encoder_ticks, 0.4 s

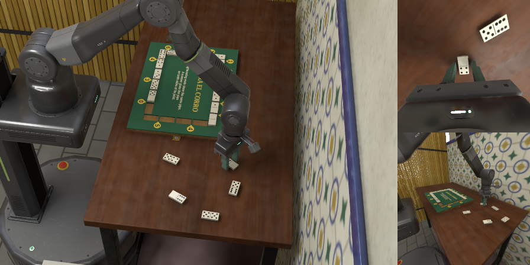R joints 3 63 73 0 44 32, 631 -93 18, -1 0 -100, -57 -82 0, 36. Torso joints 480. Base. Camera 659 -1175 1373, -8 66 -75, 99 13 1
2080,2770,2877,2048,2548,2415,36,480,0,0,2048

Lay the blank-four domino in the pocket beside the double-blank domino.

2080,2765,2876,2048,2553,2415,15,480,0,0,2048
